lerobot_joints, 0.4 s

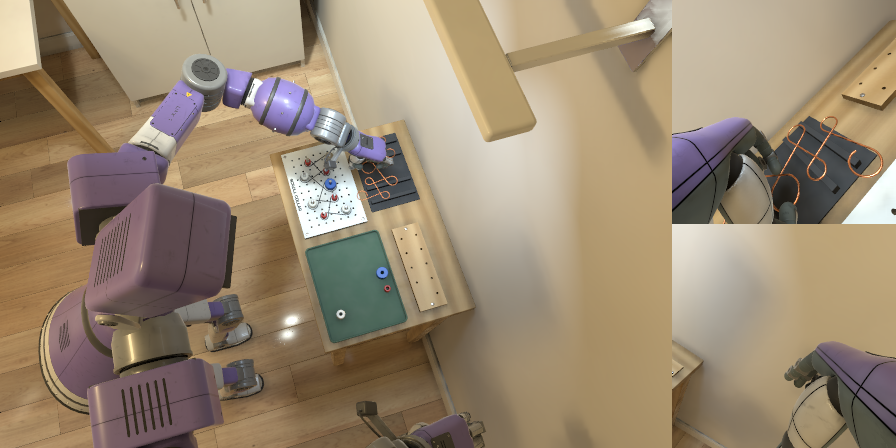R joints 21 117 20 111 102 -61 32, 474 -339 402, 0 0 -100, 100 0 0, 96, tips 15 -12 123, 21 106 124, 4 106 125, -13 107 122. L joints 93 59 -89 89 60 -37 29, 579 286 53, 1 0 -100, -97 25 -1, 20, tips 17 -22 107, 17 -70 108, 6 -44 66, -10 -41 58. Torso joints 433. Base. Camera 333 -258 1298, 9 32 -94, 96 -27 0
{"right_j1.pos": 21.1, "right_j2.pos": 117.1, "right_j3.pos": 20.3, "right_j4.pos": 110.8, "right_j5.pos": 102.0, "right_j6.pos": -60.8, "right_j7.pos": 32.1, "right_grip.pos": 100, "right_thumb_x.pos": 14.9, "right_thumb_y.pos": -12.0, "right_thumb_z.pos": 123.1, "right_index_x.pos": 21.1, "right_index_y.pos": 105.6, "right_index_z.pos": 124.2, "right_middle_x.pos": 3.9, "right_middle_y.pos": 106.3, "right_middle_z.pos": 125.3, "right_ring_x.pos": -12.5, "right_ring_y.pos": 106.7, "right_ring_z.pos": 121.6, "left_j1.pos": 92.9, "left_j2.pos": 59.0, "left_j3.pos": -89.1, "left_j4.pos": 89.2, "left_j5.pos": 59.8, "left_j6.pos": -36.7, "left_j7.pos": 28.8, "left_grip.pos": 21, "left_thumb_x.pos": 17.0, "left_thumb_y.pos": -22.1, "left_thumb_z.pos": 106.8, "left_index_x.pos": 17.4, "left_index_y.pos": -70.2, "left_index_z.pos": 108.1, "left_middle_x.pos": 6.4, "left_middle_y.pos": -43.6, "left_middle_z.pos": 65.5, "left_ring_x.pos": -9.8, "left_ring_y.pos": -41.2, "left_ring_z.pos": 58.3, "t1.pos": 433.4, "forward.pos": 0.0, "left.pos": 0.0, "turn_left.pos": 0.0}

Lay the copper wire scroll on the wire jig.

{"right_j1.pos": 21.1, "right_j2.pos": 117.1, "right_j3.pos": 20.3, "right_j4.pos": 110.9, "right_j5.pos": 101.9, "right_j6.pos": -60.8, "right_j7.pos": 32.1, "right_grip.pos": 100, "right_thumb_x.pos": 14.9, "right_thumb_y.pos": -12.0, "right_thumb_z.pos": 123.1, "right_index_x.pos": 21.1, "right_index_y.pos": 105.6, "right_index_z.pos": 124.3, "right_middle_x.pos": 3.9, "right_middle_y.pos": 106.3, "right_middle_z.pos": 125.3, "right_ring_x.pos": -12.6, "right_ring_y.pos": 106.7, "right_ring_z.pos": 121.6, "left_j1.pos": 93.4, "left_j2.pos": 71.7, "left_j3.pos": -94.0, "left_j4.pos": 104.0, "left_j5.pos": 73.2, "left_j6.pos": -30.7, "left_j7.pos": 4.7, "left_grip.pos": 5, "left_thumb_x.pos": 17.5, "left_thumb_y.pos": -26.1, "left_thumb_z.pos": 105.9, "left_index_x.pos": 17.4, "left_index_y.pos": -66.2, "left_index_z.pos": 106.1, "left_middle_x.pos": 6.4, "left_middle_y.pos": -44.6, "left_middle_z.pos": 64.5, "left_ring_x.pos": -9.8, "left_ring_y.pos": -41.4, "left_ring_z.pos": 58.1, "t1.pos": 433.7, "forward.pos": 0.0, "left.pos": 0.0, "turn_left.pos": 0.0}
